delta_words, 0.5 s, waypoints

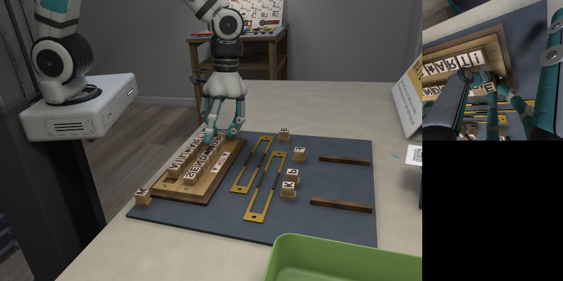R -4 359 762, -12 98 -14, 99 11 -4, 20, tips 0 -18 147, 111 -36 131, 10 13 146, -11 15 147, -109 -35 133. Base. Camera 408, -4 45 89, 100 10 0

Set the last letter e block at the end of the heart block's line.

R left 5 down 5 near 4 tipaway 4 tipright 7 open 2t500499500i500500500m501501500r499501500l500500500
